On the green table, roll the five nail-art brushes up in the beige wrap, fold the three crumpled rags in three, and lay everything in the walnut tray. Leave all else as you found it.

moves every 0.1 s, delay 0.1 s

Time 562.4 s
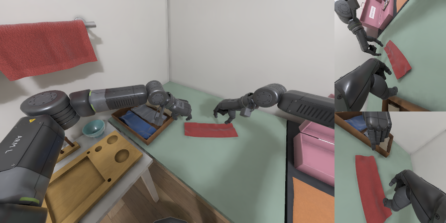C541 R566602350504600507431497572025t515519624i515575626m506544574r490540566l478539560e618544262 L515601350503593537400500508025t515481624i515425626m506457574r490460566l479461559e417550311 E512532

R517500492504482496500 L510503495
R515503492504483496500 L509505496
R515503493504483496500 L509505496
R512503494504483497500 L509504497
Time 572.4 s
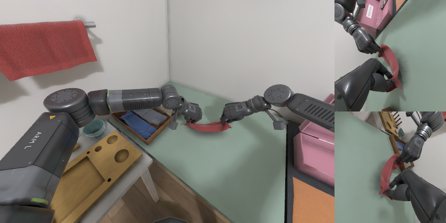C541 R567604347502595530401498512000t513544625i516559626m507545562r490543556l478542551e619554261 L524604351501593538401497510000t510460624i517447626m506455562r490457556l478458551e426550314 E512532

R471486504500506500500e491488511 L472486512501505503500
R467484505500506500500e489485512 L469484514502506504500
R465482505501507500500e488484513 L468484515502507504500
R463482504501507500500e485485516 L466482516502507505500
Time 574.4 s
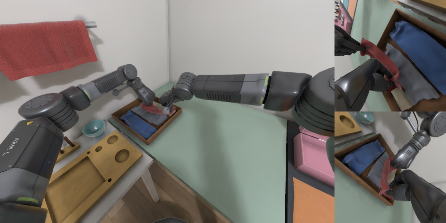C541 R497594361518595524422499562000t513544625i516559625m507545562r490543556l478542551e570531289 L464603387494585552426462555000t510460624i517447626m506455562r490457556l478458551e415552310 E512532

R479499511 L481499512
R482500510 L483498511
R485502509e483519506 L484498510500500500500
R487506508e485523506 L486498510
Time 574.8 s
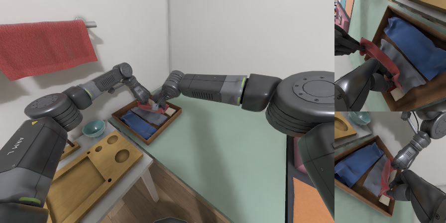C541 R490594365518595524422499562000t513544625i516559625m507545562r490543556l478542551e563534291 L457603392494585552426461555000t510460624i517447626m506455562r490457556l478458551e417553311 E512532

R489508508e487525505 L488499509
R491507507e486519504 L490498507
R494505504e490517503 L492499504
R496501502e493509501
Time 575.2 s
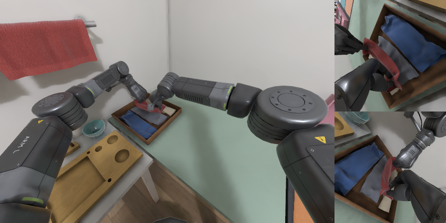C541 R485597369518595524422499562000t513544625i516559625m507545562r490543556l478542551e556543293 L452603395494585552426461555000t510460624i517447626m506455562r490457556l478458551e421553312 E512532

L499498499
hold
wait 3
R502499498
L502498498
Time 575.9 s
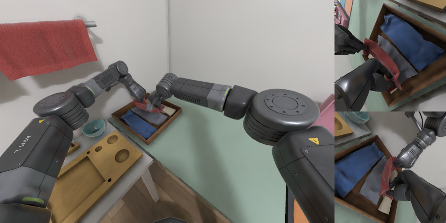C541 R485598369518595524422499562000t513544625i516559625m507545562r490543556l478542551e556544293 L452603396494585552426461555000t510460624i517447626m506455562r490457556l478458551e421553312 E512532

hold
hold
hold
R502505499e500510501 L501502499
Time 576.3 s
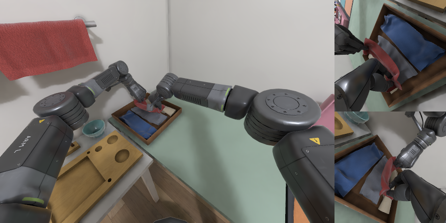C541 R485598369518595524422499562000t513544625i516559625m507545562r490543556l478542551e556544293 L452603396494585552426461555000t510460624i517447626m506455562r490457556l478458551e421552312 E512532

R503511500e501518502 L501505500
R503516500e501523502 L501508499
R501515499e500522501 L501507499
R500513497e499520500 L500506497
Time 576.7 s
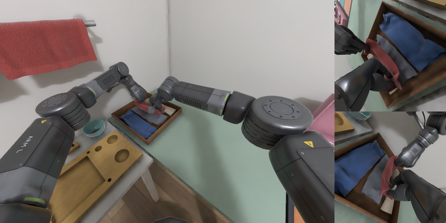C542 R486603369518595524422499562000t513544625i516559625m507545562r490543556l478542551e557551294 L452606396494585552426461555000t510460624i517447626m506455562r490457556l478458551e422554312 E512532

R498512495e499517500 L499505495
R498511495e498514500 L498505494
R497511494e498513500 L497506493
R496508494 L496505494
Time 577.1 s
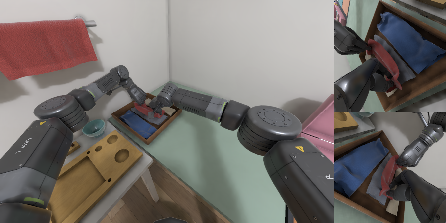C541 R485608368518595524422499562000t513544625i516559625m507545562r490543556l478542551e557555294 L451608395494585552426461555000t510460624i517447626m506455562r490457556l478458551e420555312 E512532

R496508493 L497505493
R497506494 L497504494
R498504496 L498502495
R499503497 L499501497
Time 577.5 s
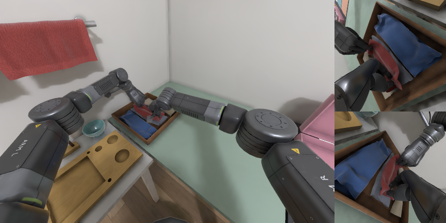C541 R483611366518595524422499562000t513544625i516559625m507545562r490543556l478542551e557558294 L450611393494585552426461555000t510460624i517447626m506455562r490457556l478458551e416556311 E512532

R500502497 L500501497
hold
L500499498
hold
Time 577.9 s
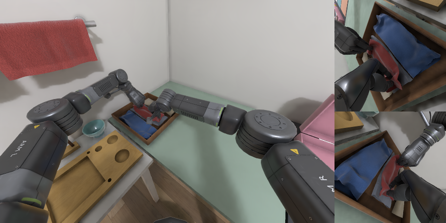C541 R483612366518595524422499562000t513544625i516559625m507545562r490543556l478542551e557559294 L449612393494585552426461555000t510460624i517447626m506455562r490457556l478458551e415557310 E512532

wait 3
Rt505523490i504478490m500500501l500500501 Lt507475490i504526488m500500501
Rt504506497i502491496m500499505r500498504 Lt506491496i502509495m500501505r500501504l501502502
Rt502485499i499506499m500499509r501496505l501499504 Lt505510499i499489499m500502510r500504506l500501504
Rt500479500i496512500m500501508r500498505l501498505 Lt504517500i497481500m500500508r500502505l500502505
Rt501477499i497515501m499500506 Lt504519500i497481499m500500506l500501504
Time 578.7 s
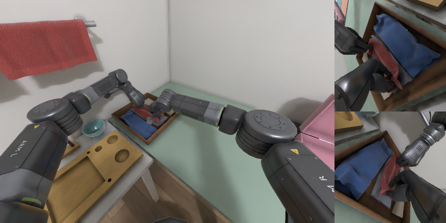C541 R483612366518595524422499562000t515538624i517560624m507544569r490540560l478541554e557559294 L449612393494585552426461555000t513464624i517443625m506457570r490460561l478460554e415557310 E512532

Rt500487500i498509501r500500502 Lt501512501i498489500r500500502l500500502
Rt500496500i499502500r500500502l500500502 Lt500504500i499497500r500500502l501500502
Rm500499501r500500502 Li500501500m500500501r500500502
Ri500499500r500500502l500500502 Lt500499500r500500502l501500502
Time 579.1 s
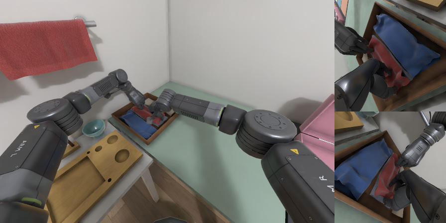C541 R483612366518595524422499562022t515521624i515572625m506544573r490540563l478540557e557559294 L449612393494585552426461555022t515479624i515427625m506456573r490460563l478461557e415557310 E512532

R501499498t500501500m500500501r500500502 L500498499t500499500m500500501r500500502l500500502
R502499497r500500502 L499497500501500501500
Rl500499501 L499497500r500500501
R503498498 L499497500501500501500
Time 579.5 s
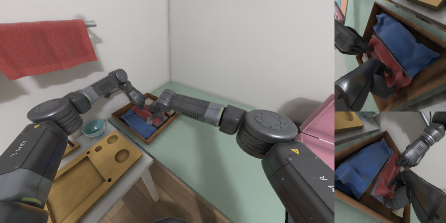C541 R483612365518595524422499562021t515522624i515572626m506544574r490540566l478540559e558559294 L449611393493585553426460555021t515478624i515429625m506456574r490460566l478461560e415556310 E512532

R503498498 L498497500
R503498498l501500500 L499497500501500501500
R502498497 L499497500
R502498497 L499497500501500501500
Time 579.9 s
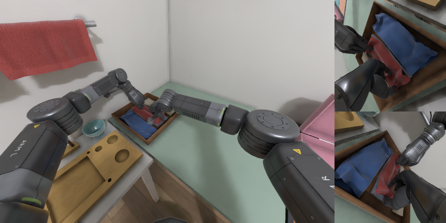C541 R484612365518595524422499562021t515522624i515572626m506544574r490540566l479539559e559558294 L448611394492584554427459554021t515478624i515429625m506456574r490460566l478461560e416556310 E512532

R502498497 L498497500501500501500
R503498498 L499497500
R503498498 L499497500501500501500
L499497500
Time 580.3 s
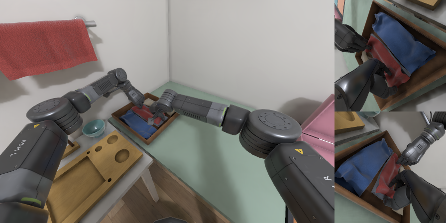C541 R485611365518595524422499562021t515522624i515572626m506544574r490540566l479539559e560558294 L447610394492584554427458554021t515478624i515429625m506456574r490460566l478461560e416556310 E512532

R502498497 L499497500501500501500
hold
L500498499
R501496499 L500496498
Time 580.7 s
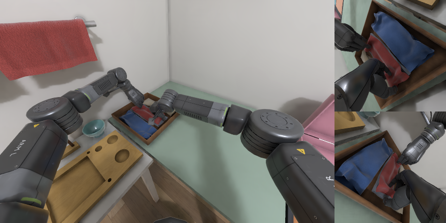C541 R485611364518595524422499562021t515522624i515572626m506544574r490540566l479539559e560558294 L447610395491583555428457554021t515478624i515429625m506456574r490460566l478461560e416556310 E512532

R501491499 L500493498
R501485498 L501489498
R502480497 L502486498e503491501
R503477497 L504484496
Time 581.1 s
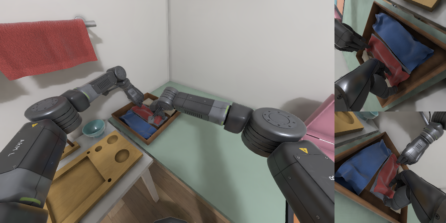C541 R485607364518595524422499562021t515522624i515572626m506544574r490540566l479539559e561556294 L447607395491583555428457554021t515478624i515429625m506456574r490460566l478461560e415554310 E512532

R505477496 L505484495
R505482495 L505487495
R504490496
hold
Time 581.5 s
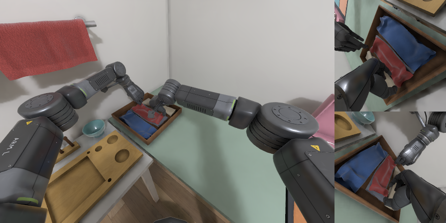C541 R487600363518595524422499562021t515522624i515572626m506544574r490540566l479539559e563553293 L448602394491583555428456553021t515478624i515429625m506456574r490460566l478461560e415551310 E512532

R500499499 L501499498
hold
hold
R499500501 L500499497500500501500t500497500i500502500
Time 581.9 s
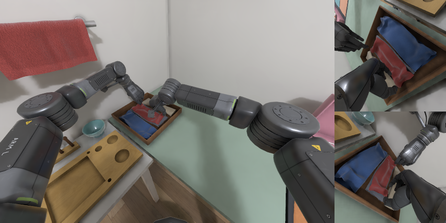C541 R487600363518595524422499562021t515522624i515572626m506544574r490540566l479539559e563553293 L448602393491583555428457554021t515478624i515429625m506456574r490460566l478461560e414551310 E512532

R497502504 L499500497t500495500i500504500
R495505506 L498502496
R495506506 L497503495t500496500i500504500
R495507507 L497504495501500500500t500496500i500504500
